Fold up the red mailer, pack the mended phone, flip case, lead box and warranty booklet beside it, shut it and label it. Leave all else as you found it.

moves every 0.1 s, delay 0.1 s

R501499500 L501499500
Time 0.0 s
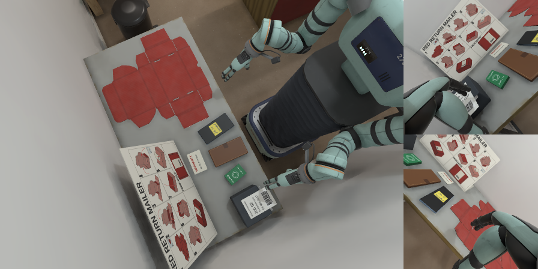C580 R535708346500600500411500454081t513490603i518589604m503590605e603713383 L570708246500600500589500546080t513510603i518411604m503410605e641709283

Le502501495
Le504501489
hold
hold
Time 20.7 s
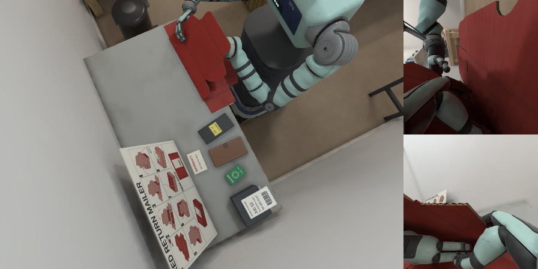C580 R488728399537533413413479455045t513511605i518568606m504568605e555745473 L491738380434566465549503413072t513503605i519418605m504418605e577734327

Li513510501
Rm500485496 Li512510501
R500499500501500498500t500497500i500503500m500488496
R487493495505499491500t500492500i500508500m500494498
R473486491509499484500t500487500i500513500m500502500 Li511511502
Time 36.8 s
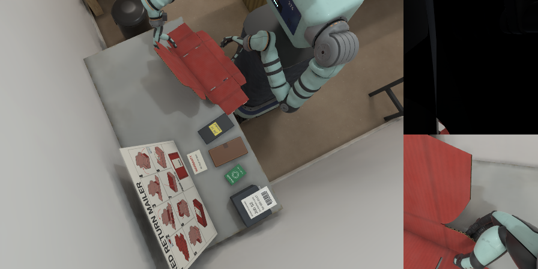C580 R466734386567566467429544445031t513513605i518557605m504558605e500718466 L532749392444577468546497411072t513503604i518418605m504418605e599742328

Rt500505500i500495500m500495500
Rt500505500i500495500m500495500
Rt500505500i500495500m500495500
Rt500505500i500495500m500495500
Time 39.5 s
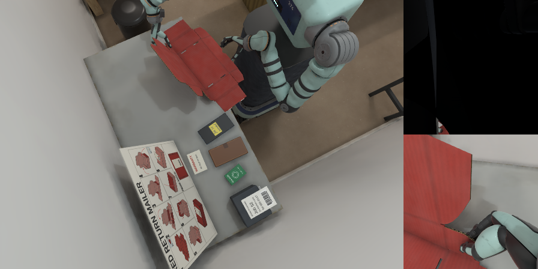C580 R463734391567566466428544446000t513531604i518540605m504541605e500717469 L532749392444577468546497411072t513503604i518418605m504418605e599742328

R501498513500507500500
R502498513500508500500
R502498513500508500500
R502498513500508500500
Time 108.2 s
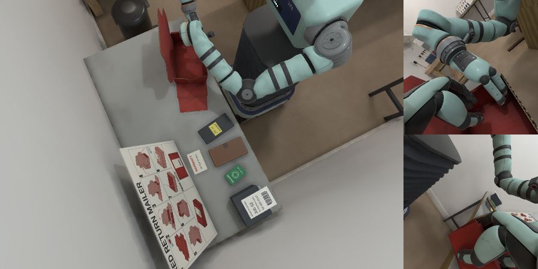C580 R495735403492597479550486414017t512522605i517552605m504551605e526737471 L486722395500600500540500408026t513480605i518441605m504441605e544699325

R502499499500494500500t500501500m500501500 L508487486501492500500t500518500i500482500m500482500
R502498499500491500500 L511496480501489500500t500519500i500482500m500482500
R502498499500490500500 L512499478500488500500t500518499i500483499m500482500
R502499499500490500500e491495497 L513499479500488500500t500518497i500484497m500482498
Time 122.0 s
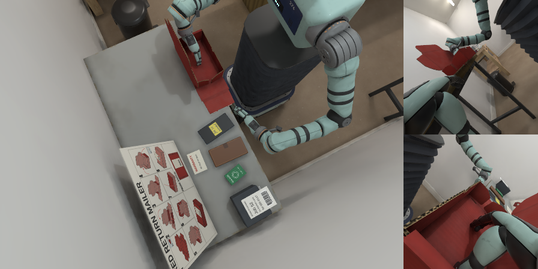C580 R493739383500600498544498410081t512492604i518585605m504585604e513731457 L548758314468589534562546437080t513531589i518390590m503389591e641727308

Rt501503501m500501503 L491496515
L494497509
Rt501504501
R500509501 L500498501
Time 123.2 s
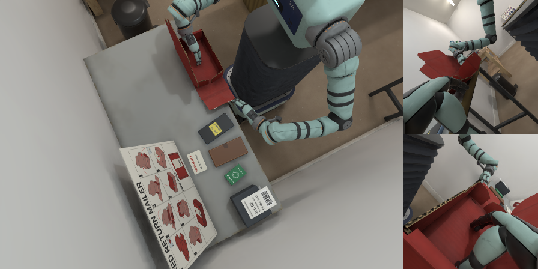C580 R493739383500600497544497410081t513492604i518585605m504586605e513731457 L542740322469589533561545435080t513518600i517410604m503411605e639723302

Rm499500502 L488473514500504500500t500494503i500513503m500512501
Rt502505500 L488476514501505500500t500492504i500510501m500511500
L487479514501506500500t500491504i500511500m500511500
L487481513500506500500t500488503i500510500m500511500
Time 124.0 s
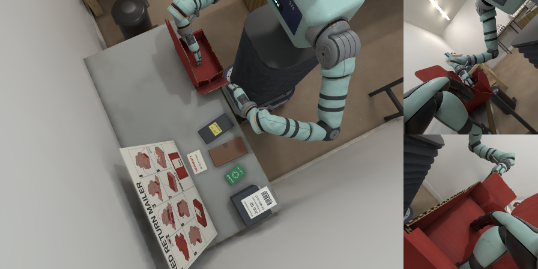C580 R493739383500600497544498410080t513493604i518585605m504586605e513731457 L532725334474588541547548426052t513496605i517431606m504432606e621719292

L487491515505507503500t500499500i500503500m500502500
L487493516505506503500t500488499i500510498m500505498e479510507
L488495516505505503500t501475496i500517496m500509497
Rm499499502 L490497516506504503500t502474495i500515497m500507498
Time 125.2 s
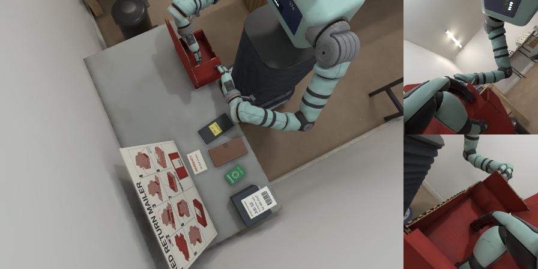C580 R493739383501600497544497410080t513493604i518585605m503586605e513731457 L520724354469569565530572437044t513489604i517433605m503431605e607732306

L495506511499499499500
L495506509497499499500m500498501
L496506507494500497500m500501500
L496505506491500496500i501500501m500504500
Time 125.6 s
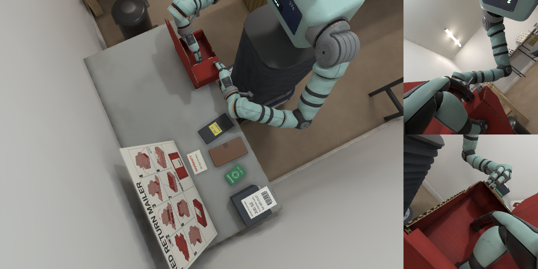C580 R493739383501600497544497410080t513493604i518585605m503586605e513731457 L519726357470573562532569435046t513489604i517433605m503428606e605733307

L497502505489500495500m500504499
L498500503487500493500
L499499503486500493500m500502499
L499499503486500493500i500499500m501502500
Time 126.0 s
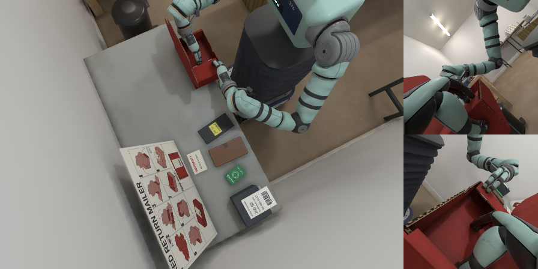C580 R493739383501600497544497410080t513493604i518585605m503586605e513731457 L518727359477585547537552423044t513489604i518433606m503432605e599727300

L499500502486500493500e481484488
L498501502486500493500
L498502502486500493500
L499502501487500494500
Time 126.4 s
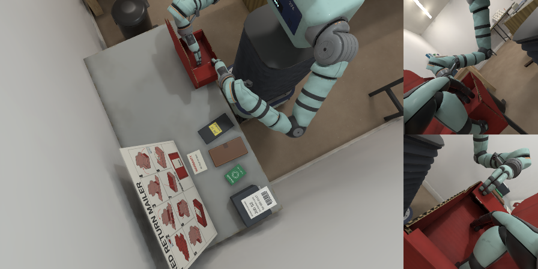C580 R493739383501600497544497410080t513493604i518585605m503586605e513731457 L518728359487595527542530414044t513489604i518432606m504433605e591719295

Rm499499501 L500502500492500496500
L500501500i500501500m499501501
hold
hold
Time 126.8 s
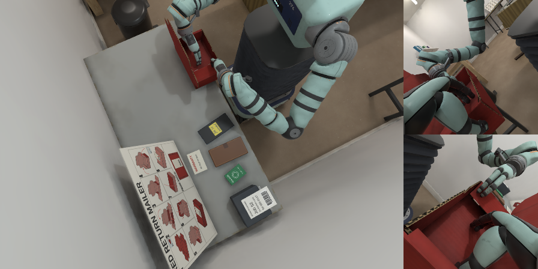C580 R493739383500600498544498410080t513493604i518585605m503586605e513731457 L518729359490597520543523413044t513489604i518432606m503433606e588716293

L499504500497500498500t500495501i500505500m500500499
Rm499498502 L499507499494500497500
L500508499492500496500t500495500i499500500
L500507499491500495500t500495500m500500501
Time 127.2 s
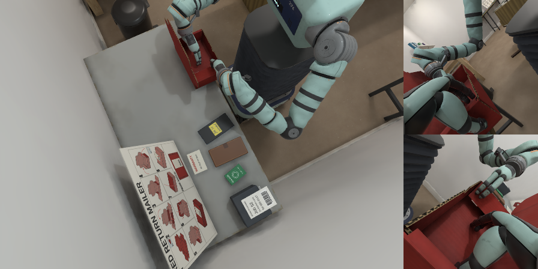C580 R493739383500600498544498410080t513493604i518585605m503586605e513731457 L518731358494599513544515411038t513485605i518435606m503433605e586714293

L500507499490500495500t499495500i500499500
L500506499489500495500
L500505499490500495500t500495500
L500504500491500496500t500495500
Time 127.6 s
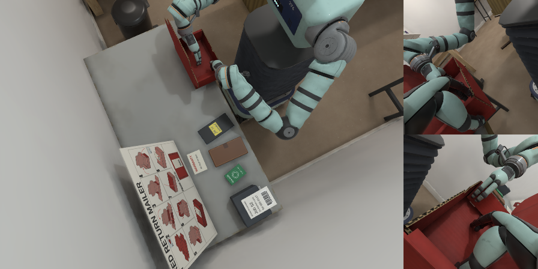C580 R493739383500600498544498410080t513493604i518585605m503586605e513731457 L518734358501600498544498410034t513479605i518433606m503432606e579709292

L499503499494501497500t500495500
Rm500498503 L499501499497501498500t500496500
L499500499498500499500t501489497i499509499m500505499
Rm500497503 Lt502476490i499519496m500511497
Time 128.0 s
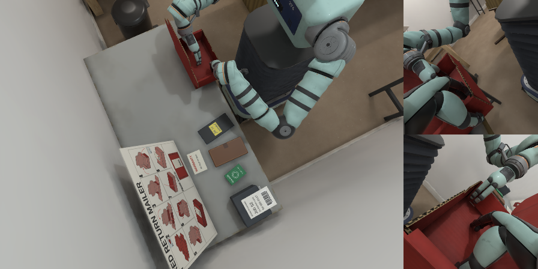C580 R493739383500600497544497410080t513493604i518585605m503586605e513731457 L518735357504599491543490410026t513474605i518436605m503435605e576707292

Lt504467483i499525493m500514496
Li499519494m500509497
Lt504467482i499520493m500509498
Rm499498502
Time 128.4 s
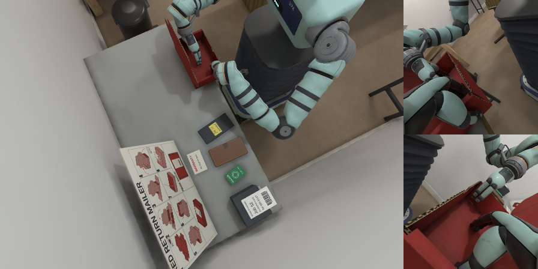C580 R493739383501600497544497410080t513493604i518585605m504585606e513731457 L518735356504599491543490410014t514470603i517444604m503443603e577707292

Lt503469483i500516495
Lt503470483i501512496m500505499
Rm499501501 Lt503470483m500504499
L498498504501500500500i500511496
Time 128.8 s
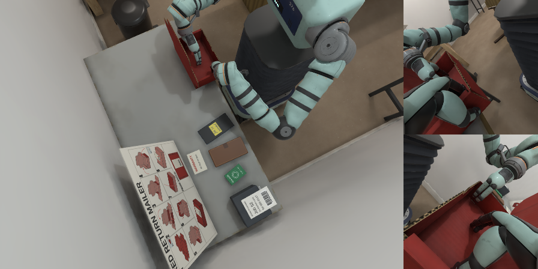C580 R493739383501600497544497410078t513493604i518585605m503583606e513731457 L519735356504599491543490411004t514466603i518450603m503449602e577707292

Rm499502501 L499497503503499504500
L500495503505498508500e515514502
Rm499503501 L500494502505499510500t502471483
Rt501504500 L500494501506499511500i499512495m501504498
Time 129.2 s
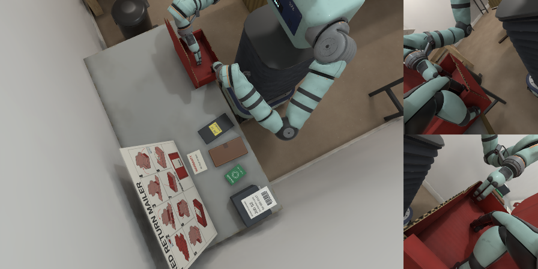C580 R493739383500600497544498410079t513493604i518585605m503583605e513731457 L519735356495600496546499411004t514465603i518449603m503448603e583711292

Rm499504502 L501493501506499511500
L501492501505499511500t501473483m501506497
L501493501505499509500t502470483i500516493m500509496
Rt501504501m499503502 L500494501504500506500
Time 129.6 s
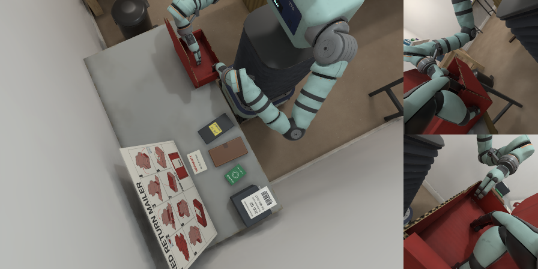C580 R493738383501600497544497410078t513495603i518585605m503585605e513731457 L519734355480598503546512412004t514464602i518449604m504447603e592717293

Rm499503502 Lt502471483
L500495502
Rt501503501m499504502 L500495502501500501500
hold
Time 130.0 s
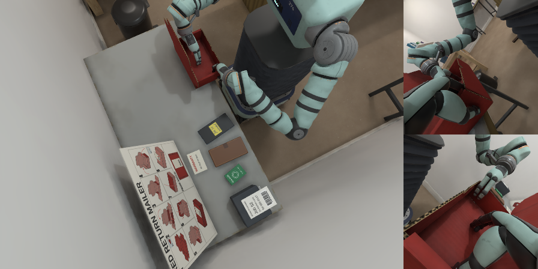C580 R493739383500600497544498410078t513495604i518585605m504585605e513731457 L519735355479598504546514412003t514464603i520449604m504447604e593718293

Rt501503500 Li497516494m500510495
Rm499505501
Lt501472484
Rm499505501 L499494503t501474485i500515494
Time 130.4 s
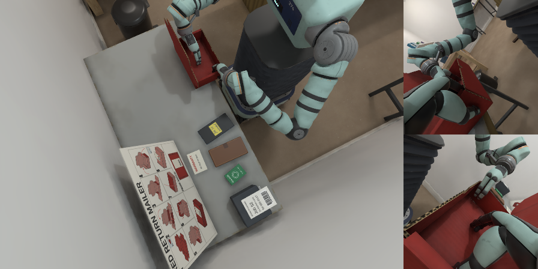C580 R493739383500600497544497410078t513495604i518585605m503585605e513731457 L519735355479598504546514412003t513464603i516449604m503447604e593718293

Rt500502500 L498495504t501474486i501514494
L498496505t501475487i500512495m501509496
Rm499505501 L497496505m501508496
L497497506i499510496m501507496
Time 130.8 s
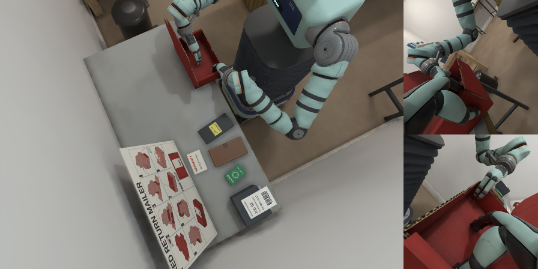C580 R493739383500600497544498410078t513495603i518585605m503585606e513731457 L519735356478598504546514412004t513467604i517450604m503449603e593718294

L497498507
Rm500507500 L496499507t501474486i501508496
L496499507t504472485i500511495m500503499
L496499507
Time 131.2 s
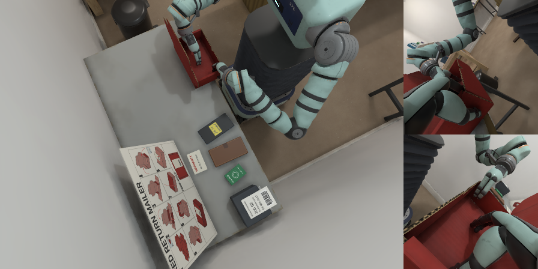C580 R493739383500600498544498410077t513495603i518585605m503583605e513731457 L518735357478597504546514412004t513468604i518452603m504450602e592719294

Rt501502500m500509500
hold
Rm500510500
Rm500510501
Rt502502501m500511501
hold
Rm501512500
Rt502502500
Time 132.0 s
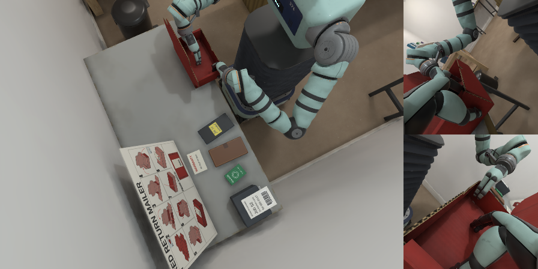C580 R493739383500600498544498410076t513495604i518585605m503583605e513731457 L518735357478597504546514412004t514468604i517452603m504450603e591719294

Rm501513500
hold
Rt502502500m500514499
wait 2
Rm500514499
Rt503502500
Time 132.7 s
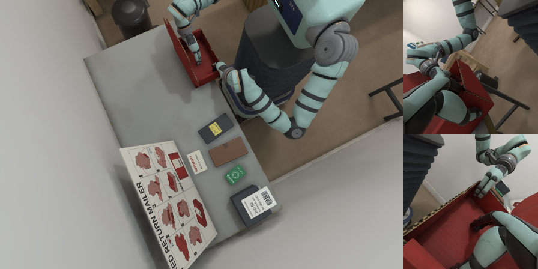C580 R493739383500600498544499410081t512495603i518585605m503591605e513731457 L518735357478597504546514412004t514468604i517452603m504451603e591719294

Rm500507500
Rm500502500 L498499503t503472486m500502499
Rm500499501 L499499502i500509496
Rt501503502i500493501m500493501 L499499501
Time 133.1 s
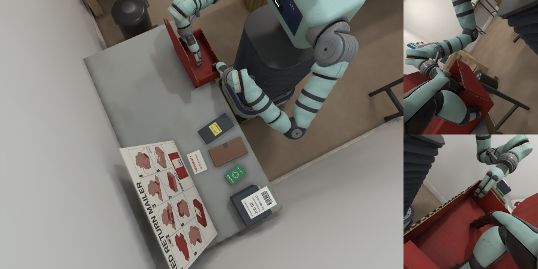C580 R493739383500600499544499410081t513495603i518585605m503596604e512731457 L518735357478597504546514412004t514468604i517451603m504450603e592719294

Rt501518503i500483503m500486502 L499499500i500511495m500503499
Rt501533501i499474502m500480502 Li500512494m500504498
Rt502535500i500474502 L499499502i499514494m500506498
Rt502535499m500481500
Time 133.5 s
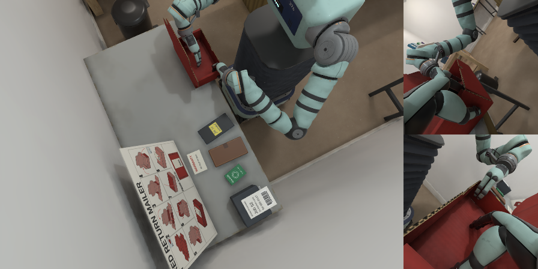C580 R493738383500600499544499410062t512504605i517576607m503582606e512731457 L519735356478597504546514412004t514466604i518450604m504448603e592718294

Rt502526500i500486500m500491500
Rt501512501i500494500m501500500 Lt499491497i501509499m500506502
Rt501501501i500501500m500507500 Lt498496499i502509499m500509500
R499512502t501494500i500505499m500509500 Lt498494498i502509499m500509500
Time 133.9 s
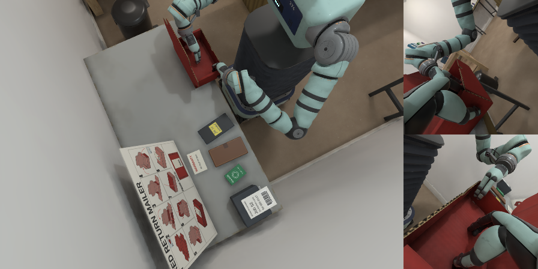C580 R493738383500600500544500410051t512510607i517573608m504574606e511730457 L519735357478597505546515412005t513467604i517450605m503449606e592718294

Rt501491499i500507499m500507500 Lt498489497i501509499m500510500
Rt501489499i500508499m500505500 Lt499484495i500509499m500510499
Rt501488499i500509499 Lt500480492m501512496
Rt501487499
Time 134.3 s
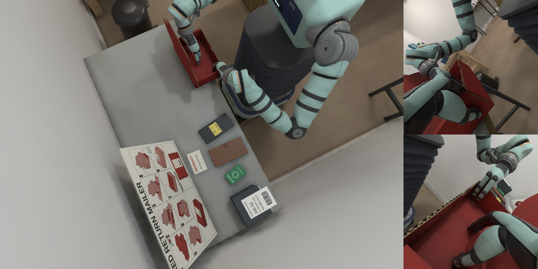C580 R493738383500600501544501410060t512509607i517579607m504583606e511730456 L519734357478597505546515412004t513468605i520452607m503451609e592719294

Rt501487498i500503499m500502500
Rm500503500 Lt498495498
Rt501487498 Lt498492496
Ri501503499 Lt498488494
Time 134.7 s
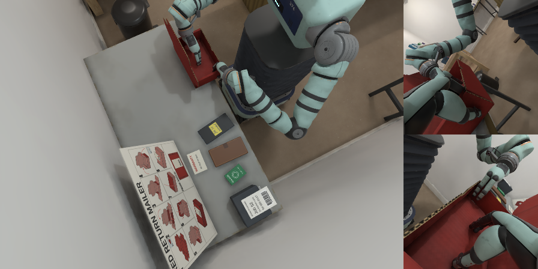C580 R493738383499600501544501410061t512508607i517581607m504582605e511730456 L518734357477597505546515412004t513469605i521452607m504452608e592719294

Lt499483492
Rt501486498 Lt500478490
Lt501474489
R498511504t501490498i500501499m500501500
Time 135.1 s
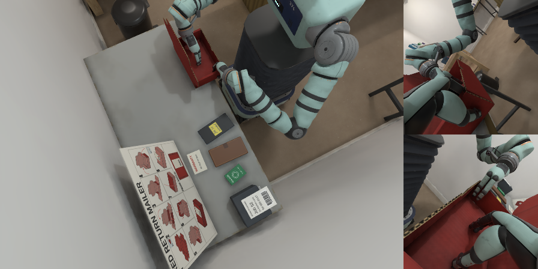C580 R493738383499600501544501410064t512506607i518581607m504582605e511730456 L518734357477597505546515412003t513468604i521452607m504452608e592719294

R499505503t501496499i500498500m500499501
R501498502t501503500i500495500m500497501e501501499 L499500500
R501483501i500496500e493494499 Lt497494498
R501470501t500502500i500500499m500498500e483485500 Lt498491497
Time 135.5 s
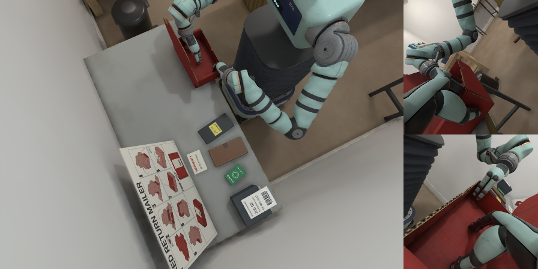C580 R493737383500600500544500410062t513504606i517576608m504581605e510729456 L518734357478597505546515412003t513467604i521451607m504451609e592718294

R502476501t500490498i500509497m500503499 Lt498487495
L502500501t500481492
R501498500m500503500 Lt501476489
Lt502472486
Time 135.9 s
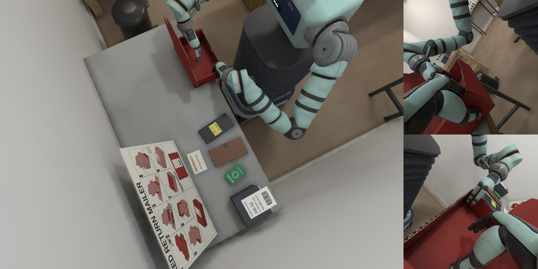C580 R493730383500600500544500410073t513496605i517579607m504583605e506726457 L518734357478597505546515412004t512469605i521453607m504452608e592718294

Rt500499500
hold
R500500501
hold
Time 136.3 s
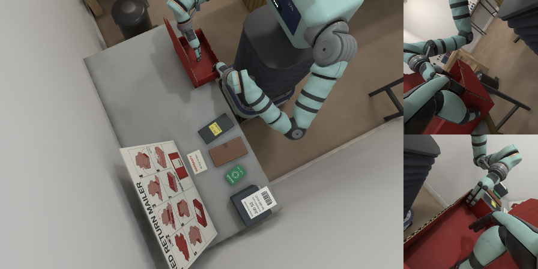C580 R493730383500600500544500410074t513495605i517580607m504584605e506726457 L518734357478597505546515412003t512467604i521451607m504451609e593718294

hold
R504482492t500502500i500505498m500498500
R509466481t500508500i500500498m500492500
R515469467t500512500i500495499m500488500e486481468
R520481456500499500500t500511500m500488500e497489456
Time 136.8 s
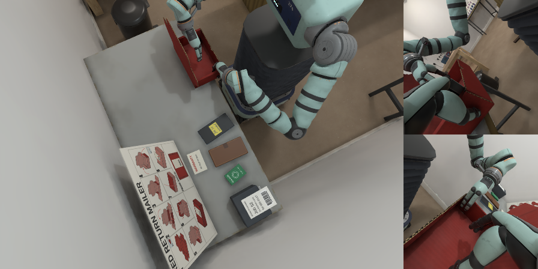C580 R497720375500600500544500410063t513502605i517578606m504576605e500719449 L518734357478597505546515412003t513467604i521451607m504451609e593718294

R524493450t500510500i501492499m500488500e506495453
R523501453t500511500i501491500m500488500e513500457
R515502472t500510500i500490500m500488500
Rt500510500i500488500m500488500
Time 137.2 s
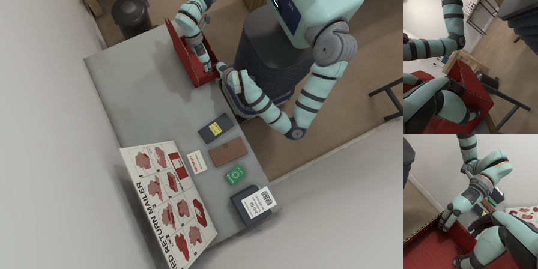C580 R505719357500600501545501411041t513513605i518569606m504563605e503717433 L518734357478597505546515412003t513467604i521451607m504451609e592718294

R501499501t500510500i500488500m499495500
Rt500500499i500494500m499499500
Rt501510497i500493498m500495498
Rt500502500i500496500m500498500
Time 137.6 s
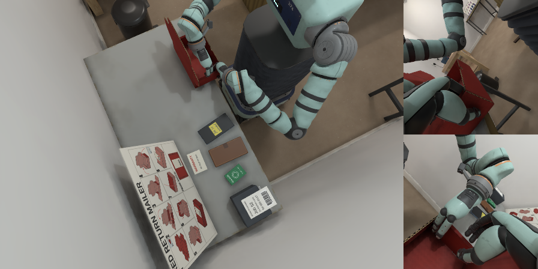C580 R505719356500600500545500411023t513521604i518558606m503556605e504718433 L518734357478597505546515412003t513467604i521451607m504451609e593718294

Rt500507498i500494498m500498499
Rt502518494i499487496m500495498
R501499500t500499501i500500501m500500501
R501500500t500501500i500499500m500499500
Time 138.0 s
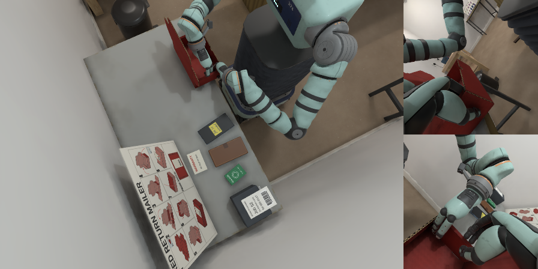C580 R505719356500600500545500411002t514535601i517547603m503551604e504718433 L518734357478597505546515412003t513467604i521451607m504451609e593718294

R501501500t499490503i500506502m500503501
R502501499
R502501499500499500500
hold
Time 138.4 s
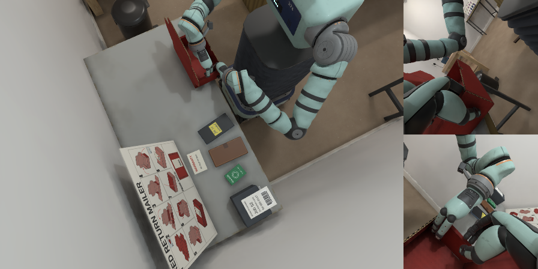C580 R506720355500600500545500411014t513526604i517552605m503553605e504718432 L518734357478597505546515412003t513467604i521451607m504451609e593718294

hold
hold
R500502501
R500506501
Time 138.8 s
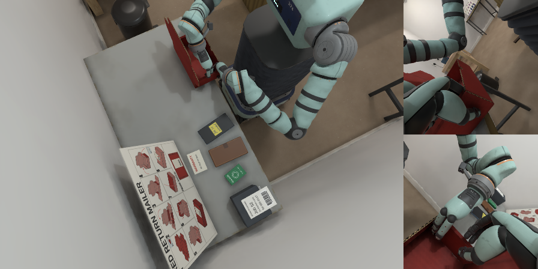C580 R506721355500600500546500411016t513525604i517553605m503554605e505719432 L518734357478597505546515412003t513467604i521451607m504451609e593718294

R501507501
R501506501e501503503
Re499501503
Ri501502501m500501501
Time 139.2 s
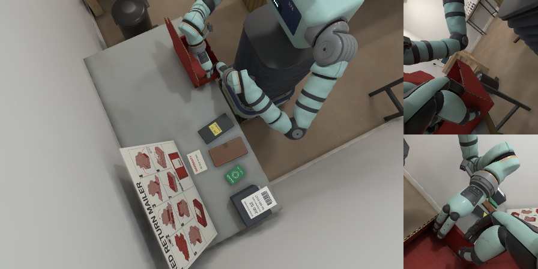C580 R506722355500600500546500411015t513525604i517552605m503553604e505719433 L518734357478597505546515412003t512467604i521451607m504451609e593718294

hold
Ri501503501
R500504502 Lt500499500i497507498m500508496
R500505502 Lt501495499i496510497m500510496
R500506502i501503501m500502501 Lt501490497i497513496m500511495
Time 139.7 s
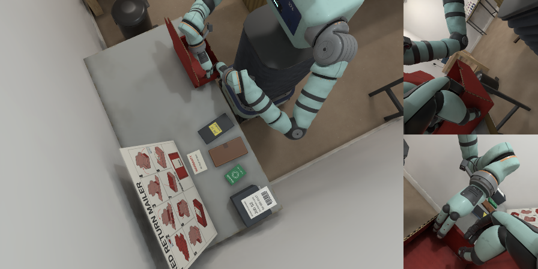C580 R506723355501600499546499411016t513525604i517553605m503553605e505720433 L518734357478597505546515412005t512469605i519452607m504451608e592719294

R500507502i501503501 Lt502485494i498513495
R500508501
R500509501m500502501 Lt501486495
R500510502i501504502
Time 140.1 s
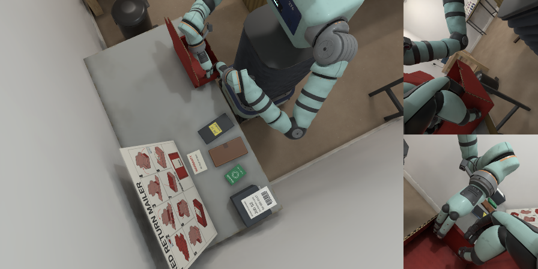C580 R506723355501600499546499411015t513525604i518552604m504553605e505720433 L518734357478597505546515412004t512469604i519452607m503452608e592719294

R500510502 L500499499
R500510502m500503502
hold
hold
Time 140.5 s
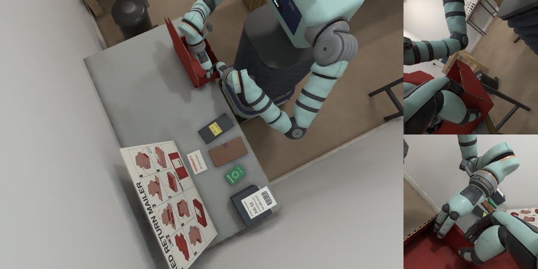C580 R506723355501600499546498411015t513525604i518552605m504553605e505720433 L518734357478597505546515412004t512469604i518452607m503452608e592719294

Ri501505502 Lt501493498i499506498m500505498
R500511502m500504502 Lt500501500i500501500m500501500
Ri501506503 Li500499500m500499500
Lt500502500i500499500m500499500
R500511502 Lt500502500i500499499m500498499
Ri501507502m499504501 Lt500503500i500498499m500498499
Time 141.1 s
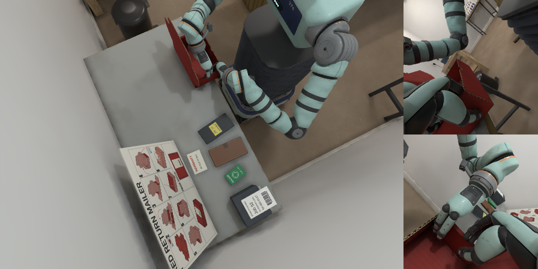C580 R506723355501600499546498411015t513525604i518552606m504553606e505720434 L518734357478597505546515412009t512471605i519450607m503449609e592719294

Ri501508501 Lt500508500i500492498m501491497
Lt501513500i500486498m501488498
Lt501516500i499485499m500487498
Ri502509502 Lt501514500i499488500m500489499
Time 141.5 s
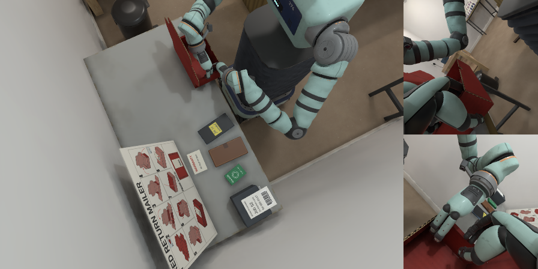C580 R506723355501600499546498411016t513525604i518552605m503554605e505720434 L518734357478597505546515412037t513485605i518435605m504436606e592719294

Lt500507499
Lt500503500
Lm500499500
Ri501509502
Rm500503502
hold
